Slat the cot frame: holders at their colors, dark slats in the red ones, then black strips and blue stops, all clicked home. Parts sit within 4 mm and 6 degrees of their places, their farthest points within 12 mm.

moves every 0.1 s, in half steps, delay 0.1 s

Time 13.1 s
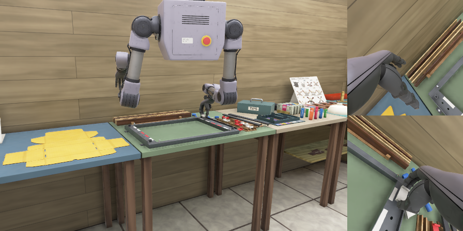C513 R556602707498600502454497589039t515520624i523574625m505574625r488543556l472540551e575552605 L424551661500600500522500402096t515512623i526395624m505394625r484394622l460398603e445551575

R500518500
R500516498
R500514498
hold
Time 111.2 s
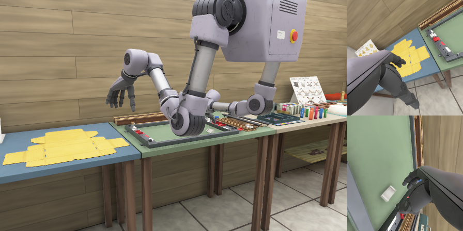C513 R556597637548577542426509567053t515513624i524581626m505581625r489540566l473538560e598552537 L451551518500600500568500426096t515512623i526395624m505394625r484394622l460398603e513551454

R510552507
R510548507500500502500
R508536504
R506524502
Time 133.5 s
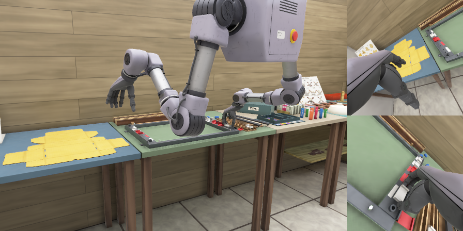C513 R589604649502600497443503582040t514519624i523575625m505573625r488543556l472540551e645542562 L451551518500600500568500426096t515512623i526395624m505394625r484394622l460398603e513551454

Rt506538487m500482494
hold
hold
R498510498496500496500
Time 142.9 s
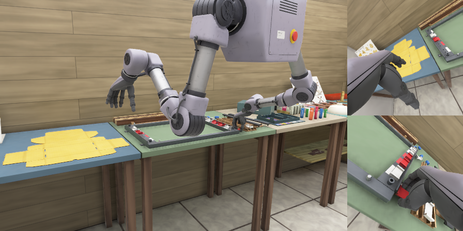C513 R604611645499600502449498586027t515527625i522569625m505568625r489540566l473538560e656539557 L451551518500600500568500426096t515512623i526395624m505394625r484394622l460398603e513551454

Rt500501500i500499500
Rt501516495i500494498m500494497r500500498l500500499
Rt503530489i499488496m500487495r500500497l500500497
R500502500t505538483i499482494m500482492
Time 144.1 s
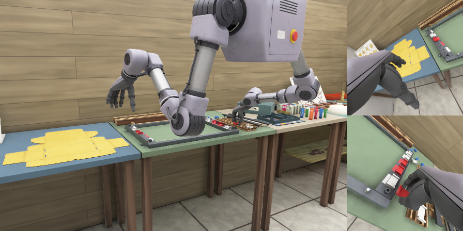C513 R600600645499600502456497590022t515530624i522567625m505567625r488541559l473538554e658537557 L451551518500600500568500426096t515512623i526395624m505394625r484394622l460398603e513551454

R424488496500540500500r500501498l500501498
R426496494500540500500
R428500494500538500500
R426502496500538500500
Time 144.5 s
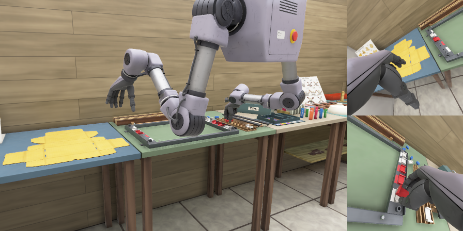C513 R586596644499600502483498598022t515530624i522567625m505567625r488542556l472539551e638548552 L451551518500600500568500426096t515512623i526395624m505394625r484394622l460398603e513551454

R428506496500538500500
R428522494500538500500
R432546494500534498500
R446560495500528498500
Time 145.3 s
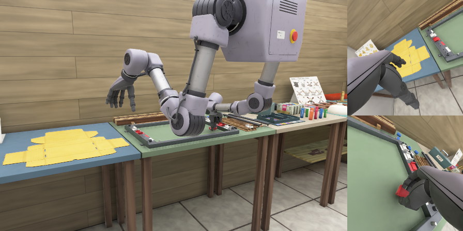C513 R562610643500600501525499597022t515530624i522567625m505567625r488542556l472540551e601551550 L451551518500600500568500426096t515512623i526395624m505394625r484394622l460398603e513551454

hold
hold
hold
Rt504527490i499485496m500486495r500501500l500501500
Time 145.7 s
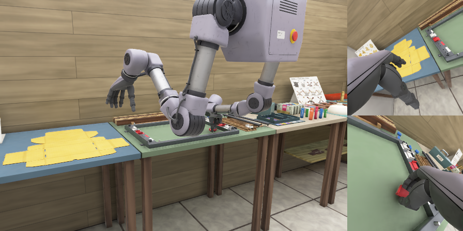C513 R562611643500600502525498597022t515530624i522567625m505567625r488542556l472540551e601551550 L451551518500600500568500426096t515512623i526395624m505394625r484394622l460398603e513551454

Rt501509498i500495499m500495499r500501500
Rt500499500i500501500m500501500r500499500l500499500
R500502500r500499500l500499500
Ri500501500
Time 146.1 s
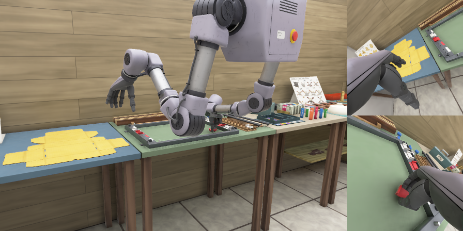C513 R562611643500600502525498597025t515528624i522568626m505568625r488542556l472540551e601551550 L451551518500600500568500426096t515512623i526395624m505394625r484394622l460398603e513551454

Rt500500499i500501500m500501500
R500500500t500498500i500503500m500503500
Rt500493500i501506500m500506500r500499503l500499502
Rt500493500i500504500r500499505l500499504
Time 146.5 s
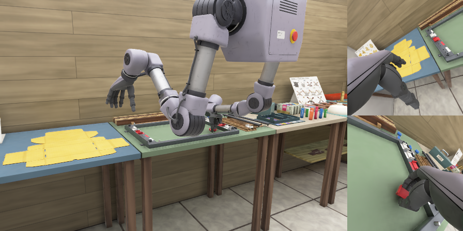C513 R562611643500600502525498597029t515527624i523571626m505571625r488542556l472539551e601551550 L451551518500600500568500426096t515512623i526395624m505394625r484394622l460398603e513551454

Rt500495500i500501500m500502500r500499505l500499506
Rt500499500i500498500m500499500r500499506l500499505
Rm500498500r500499505l500499504
hold
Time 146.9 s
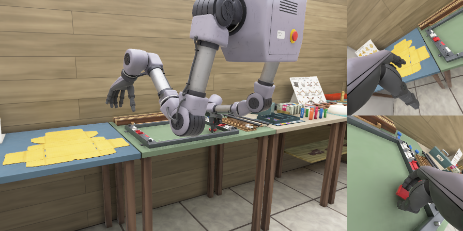C513 R562611643500600502525498597037t515521624i523573626m505574625r489540563l473538557e601551550 L451551518500600500568500426096t515512623i526395624m505394625r484394622l460398603e513551454

Rr500500502
hold
hold
hold
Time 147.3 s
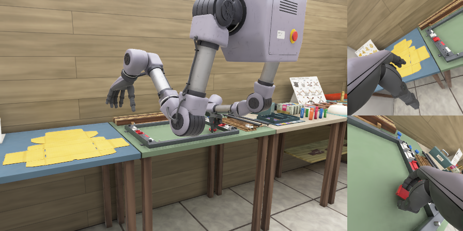C513 R562611643500600502525498597036t515521624i523572626m505573625r489540566l473537559e601551550 L451551518500600500568500426096t515512623i526395624m505394625r484394622l460398603e513551454

hold
hold
R500490500t500498500i500502500m500502500l500500501
R500478500500496500500t500494500i501506500m500505500
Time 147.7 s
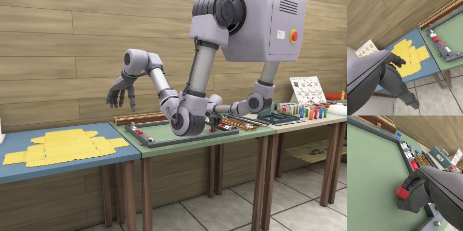C513 R562611643500600502525498597036t515521624i523572626m505573625r489540566l473537559e601551550 L451551518500600500568500426096t515512623i526395624m505394625r484394622l460398603e513551454

R500476500500484500500t500492500i501508500m500508500
R502482500500472500500m500506500
R502486500500464500500
R500488500500462500500
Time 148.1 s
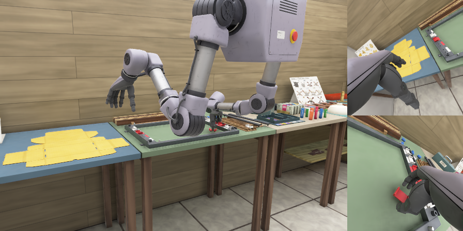C513 R562606643500600502511498599051t515514624i523580626m505580625r489540566l473537560e604552549 L451551518500600500568500426096t515512623i526395624m505394625r484394622l460398603e513551454

R500492500500462500500
R500492500500464500500
R502494500500464500500
R502494500500464500500
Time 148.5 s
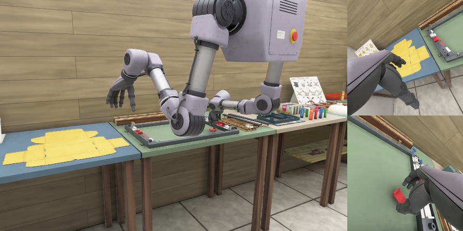C513 R562605643500600502486498599052t515513624i524580626m505581625r489540566l473537560e610552549 L451551518500600500568500426096t515512623i526395624m505394625r484394622l460398603e513551454

R500494500502462502500
R500494500500462502500
R502494500500462500500
R502494502500462500500
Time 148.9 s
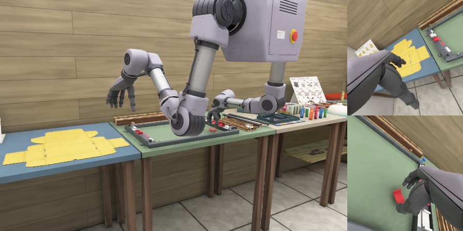C513 R562603643499600503457497590052t515513624i524580626m505581625r489540566l473537560e617552551 L451551518500600500568500426096t515512623i526395624m505394625r484394622l460398603e513551454

R500496502500464500500
R500496500500464500500
R500494500500462502500
R502496500500462502500
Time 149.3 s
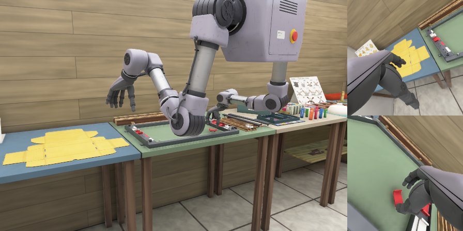C513 R562602643498600503434497575052t515513624i524580626m505581625r489540566l473537560e622550555 L451551518500600500568500426096t515512623i526395624m505394625r484394622l460398603e513551454

R502496502500462500500
R500496500500464500500
R500494500500462500500
R502496500500462500500
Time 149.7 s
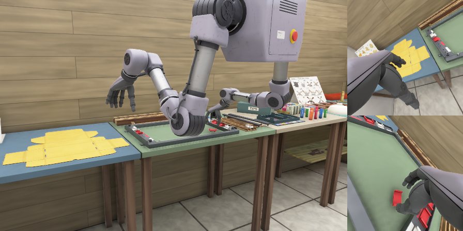C513 R562601643497600502416496555052t515513624i524580626m505581625r489540566l473537560e627548561 L451551518500600500568500426096t515512623i526395624m505394625r484394622l460398603e513551454

R502496502500462500500
R500496502500466500500
R500496500500474500500
R500498500500482500500
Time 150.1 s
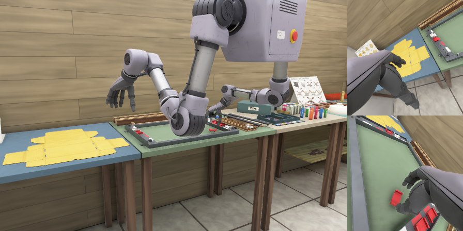C513 R563601643497600502405496531052t515513624i524580626m505581625r489540566l473537560e629545567 L451551518500600500568500426096t515512623i526395624m505394625r484394622l460398603e513551454

R500498500
hold
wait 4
R500500500500498500500
hold
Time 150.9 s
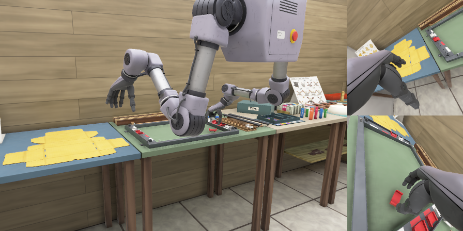C513 R563600643497600502403496526052t515513624i524580626m505581625r489540566l473537560e629544569 L451551518500600500568500426096t515512623i526395624m505394625r484394622l460398603e513551454

hold
hold
R500510500
R500522500498502500500
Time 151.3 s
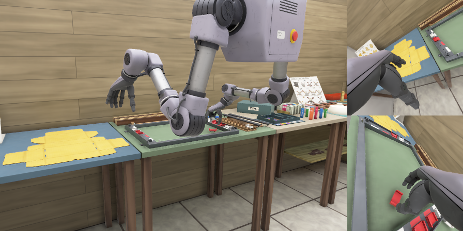C513 R563600643497600502403496525052t515513624i524580626m505581625r489540566l473537560e629544569 L451551518500600500568500426096t515512623i526395624m505394625r484394622l460398603e513551454

R500534498
R500538498
R500532500
R500520500
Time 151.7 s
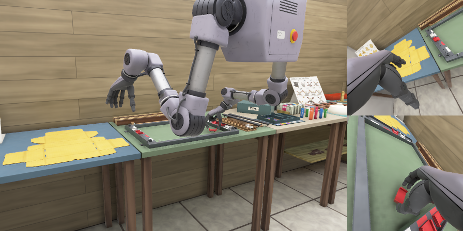C513 R563607643497600501403497526052t515513624i524580626m505581625r489540566l473537560e627545569 L451551518500600500568500426096t515512623i526395624m505394625r484394622l460398603e513551454

R500510500
hold
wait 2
Rt500504500i500496500m500497500
Rt500506500i500495500m500495500
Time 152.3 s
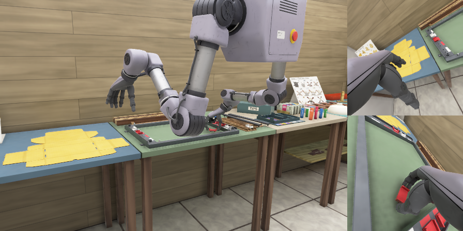C513 R563609643497600501403497526052t515513624i523580626m505581625r489540566l473537560e626545569 L451551518500600500568500426096t515512623i526395624m505394625r484394622l460398603e513551454

Ri500495500m500495500
Rt500504500i499495500m500495500
Rt501500500i500499500m500499500
Rt501514498i499493499m500494499r500500499l500501498
Rt503529493i499487497m500488496r500500497l500500497
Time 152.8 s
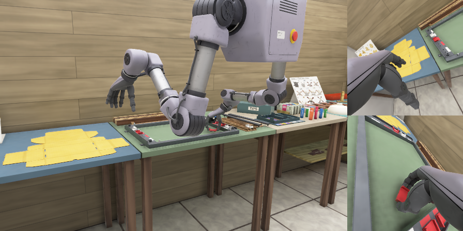C513 R563609643497600501403497526044t515517624i523575626m505575625r489540566l473537560e626545569 L451551518500600500568500426096t515512623i526395624m505394625r484394622l460398603e513551454

Rt503538487i499481495m500483494
R500494502t504536488m500483494r500500497l500500498
R500484500t504538487i498479495m500481494r500500497l500500498
R500468502500504500500l500500498
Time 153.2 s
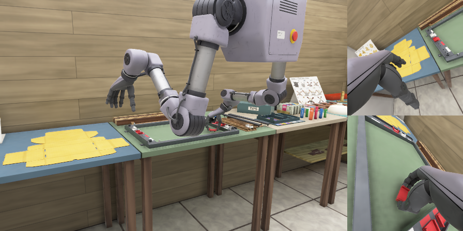C513 R563609643497600501403497526040t514520624i523575625m505575625r489540563l473537557e626545569 L451551518500600500568500426096t515512623i526395624m505394625r484394622l460398603e513551454

R498450504500514500500r500500497l500500498
R496444508500524500500
R494450508500532502500r500501497l500501498
R491466510498536502500
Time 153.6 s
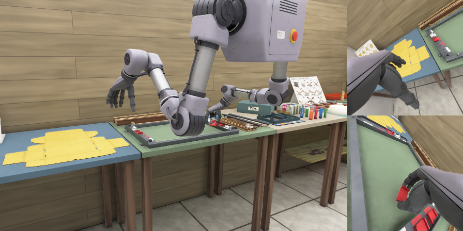C513 R562600644497600501406497535040t513520624i523574625m505575625r489540559l473538554e629545568 L451551518500600500568500426096t515512623i526395624m505394625r484394622l460398603e513551454

R491478510498536500500
R491486510500536500500t506538487r500501499l500501498
R491492510502536500500
R491494510500538498500
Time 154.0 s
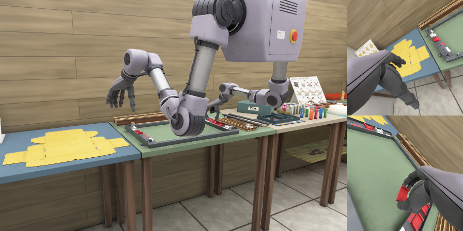C513 R561594646496600501419496558040t514519624i523574625m505575625r488541557l473539553e627547564 L451551518500600500568500426096t515512623i526395624m505394625r484394622l460398603e513551454

R491496510500538498500r500501499l500501499
R491498510500538500500
R493500510500536500500
R491500512500536500500
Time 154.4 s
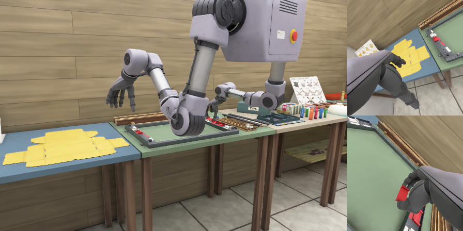C513 R559593648497600502437497578040t514519624i523574625m505574625r488543556l472540551e620549560 L451551518500600500568500426096t515512623i526395624m505394625r484394622l460398603e513551454

R491500510502536498500
R491500510500536498500
R491500510500536500500
R491500512500538500500
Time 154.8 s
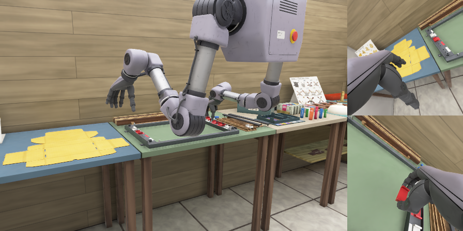C513 R557593650498600503460497592040t514519624i523574625m505574625r488543556l472540551e612550558 L451551518500600500568500426096t515512623i526395624m505394625r484394622l460398603e513551454

R493500510500538498500
R491500510500536498500
R491500510502536500500
R494500508502530500500
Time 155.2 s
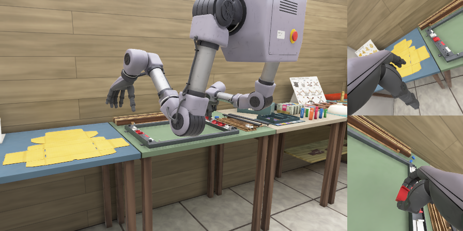C513 R556593652499600503487497599040t514519624i523574625m505574625r488543556l472540551e604549558 L451551518500600500568500426096t515512623i526395624m505394625r484394622l460398603e513551454

R496500506500524500500
R498500504500514498500
hold
hold
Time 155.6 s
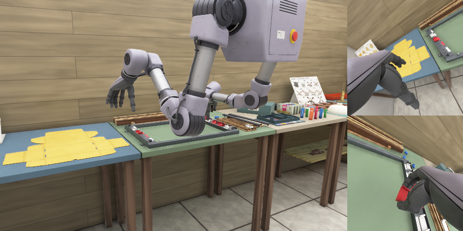C513 R555593654500600503504497600040t514519624i523574625m505574625r488543556l472540551e599548559 L451551518500600500568500426096t515512623i526395624m505394625r484394622l460398603e513551454

hold
hold
B501503507
B501507521
B501513537
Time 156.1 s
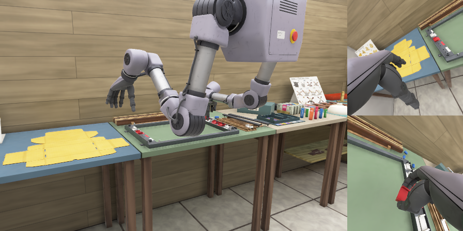C513 R554593653500600504504496600040t514519624i523574625m505574625r488543556l472540551e598548559 L451551517500600500568500427096t515512623i526395624m505394625r484394622l460398603e513551454

B502518549
B502522560
R498500500 B502524568
B502526573
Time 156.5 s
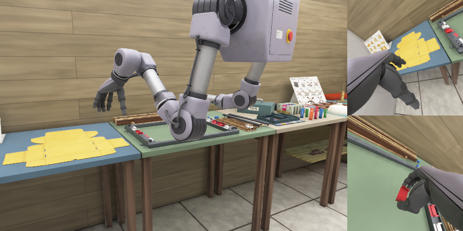C513 R526593644500600504490496599040t514519624i523574625m505574625r488543556l472540551e583548556 L442551495500600500577500437096t515512623i526395624m505394625r484394622l460398603e513551441

B502527575
B502526573
B502525570
B502522560
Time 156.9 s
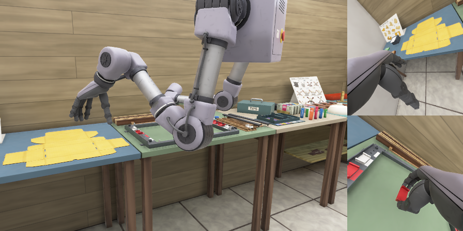C513 R485593622499600504469496595040t514519624i523574625m505574625r488543556l472540551e559548548 L436551458500600500589500455096t515512623i526395624m505394625r484394622l460398603e516551420

B501517548
B501512536
B501507521
hold
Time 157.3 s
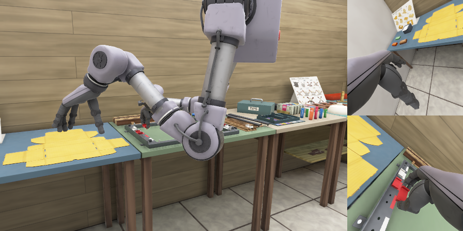C513 R461593601499600503455497589040t514519624i523574625m505574625r488543556l472540551e545548540 L436551432500600500595500469096t515512623i526395624m505394625r484394622l460398603e521551407

hold
hold
hold
hold
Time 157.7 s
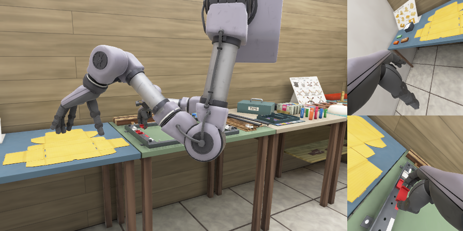C513 R459593600499600503454496589040t514519624i523574625m505574625r488543556l472540551e544548539 L437551430500600500595500470096t515512623i526395624m505394625r484394622l460398603e522551406

hold
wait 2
R500510500
R498522500498500498500
R496538498
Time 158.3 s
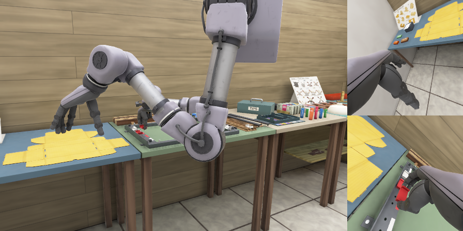C513 R459595600499600503454497589040t514519624i523574625m505574625r488543556l472540551e544548539 L436551430500600500595500470096t515512623i526395624m505394625r484394622l460398603e522551406

R496544498498502498500
R500542498
R500530500500500500500
R500524500
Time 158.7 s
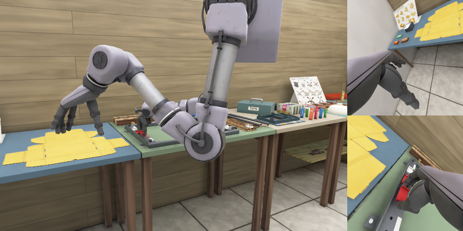C513 R458603599500600502455498589040t514519624i523574625m505574625r488543556l472540551e542548539 L436551430500600500595500470096t515512623i526395624m505394625r484394622l460398603e522551406

R500518500
R502518500
R502516500
R502514500
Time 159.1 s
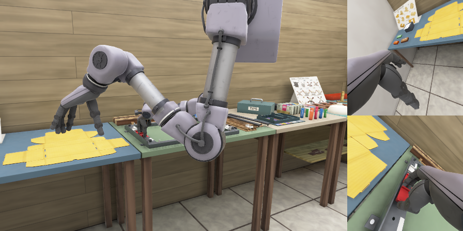C513 R458605599500600502454498589040t514519624i523573625m505573625r488543556l472540551e542548539 L436551430500600500595500470096t515512623i526395624m505394625r484394622l460398603e522551406

hold
Rt505540486i499482495m500484495
hold
Rt504531492i499486497m500488497
R502506500t501511498i500495499m500496499
R500502500t501500500i500501500m500500501
R500502500t500499500m500501500
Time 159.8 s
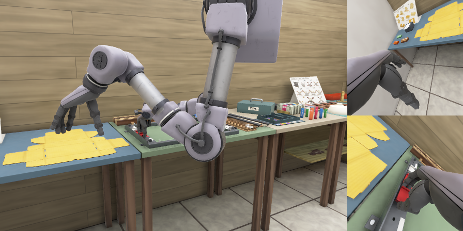C513 R458605599500600502454498589041t514517624i523573625m505574625r488543556l472540551e541548539 L436551430500600500595500470096t515512623i526395624m505394625r484394622l460398603e522551406

Ri500501500
Rt501500500i500501500m500501499
R500498500t500498500i500503500m500503500
R500486500t501494500i501506500m500507500r500499503l500499502
R500472498t501496500r500498506l501498505
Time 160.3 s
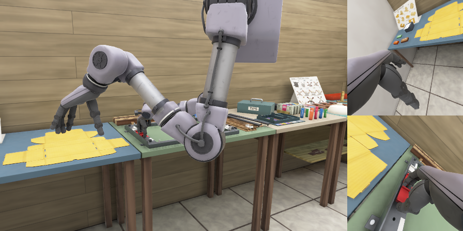C513 R458605599500600502454498589046t514515624i523576625m505576624r488543556l472540551e541548539 L436551430500600500595500470096t515512623i526395624m505394625r484394622l460398603e522551406

R504472492498500500500t501499500i500503500m500503501r500497507l501498507
R509480484494500498500r500499506l500499505
R515492473490500495500t500502500r500500504l500500504
R518500467488500495500m500499500
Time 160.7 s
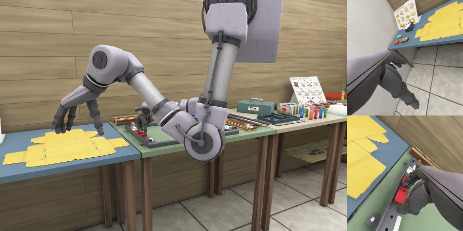C513 R459600597500600500454500589054t515512624i524580625m505581625r489540563l473538557e542548538 L436551430500600500595500470096t515512623i526395624m505394625r484394622l460398603e522551406

R515516473490500495500r500500502
R511524485
R507530490
R506528494
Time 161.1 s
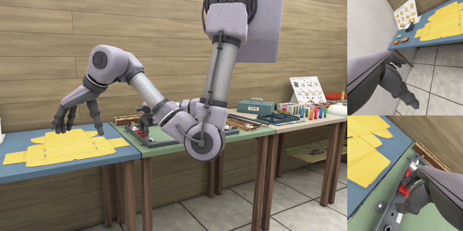C513 R462603592503600494454507589053t515513624i524580625m505581625r489540566l473538559e544549536 L436551430500600500595500470096t515512623i526395624m505394625r484394622l460398603e522551406

R508534492
R513542489m500502501
R513540491
R513540489i500503501m500503502
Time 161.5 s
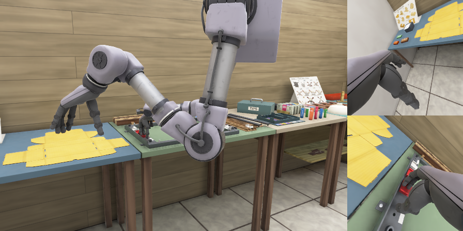C513 R462605592501600497454503589050t515513624i523578625m505578624r489540566l473538559e545549535 L436551430500600500595500470096t515512623i526395624m505394625r484394622l460398603e522551406

Ri500504501m500505502
R515540487i500506502m500506503
Rm500507503
Ri501507502m500508503
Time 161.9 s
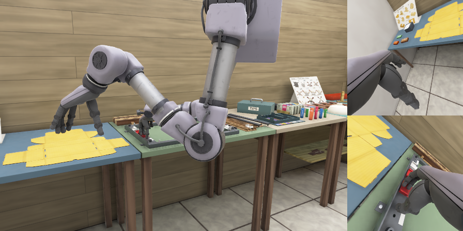C513 R461605593500600498454502589049t515513624i523577624m505577624r489540566l473538559e546550535 L436551430500600500595500470096t515512623i526395624m505394625r484394622l460398603e522551406

R515538487i501508502m500509503
R513530489i501509502m500509503
R511516491m500510503
R506492498490498493500i501509501
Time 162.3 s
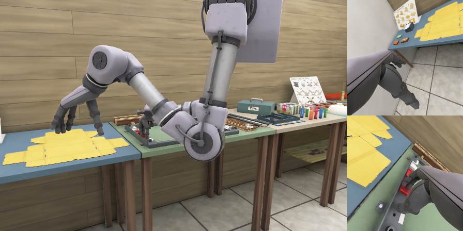C513 R462604592500600498454502589051t515513624i523579626m505579625r489540566l473538559e546550534 L436551430500600500595500470096t515512623i526395624m505394625r484394622l460398603e522551406

R505468512492494494500
R512450543496484498500i500501499
R522448569500472500500i500495499m500496499
R536468582502464500500m500494498
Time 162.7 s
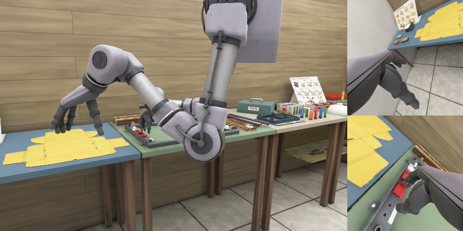C513 R464597597503600495447506585058t515513624i524585626m505587627r489540566l473538559e547550539 L436551430500600500595500470096t515512623i526395624m505394625r484394622l460398603e522551406

R538484586502462502500i500496499
R538494586502462502500i500498500
R536498584502464502500m500499500
R536500582502464502500
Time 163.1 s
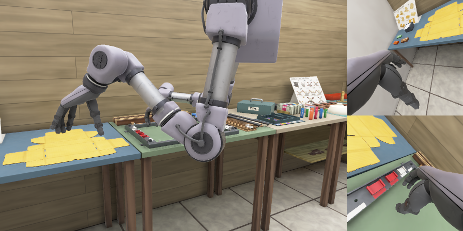C513 R472594615503600498426504567053t515513624i524581625m505581625r489540566l473538559e558547557 L436551430500600500595500470096t515512623i526395624m505394625r484394622l460398603e522551406

R536500580502466504500
R529500564502472502500
R520502543502482502500
R507502518500492502500
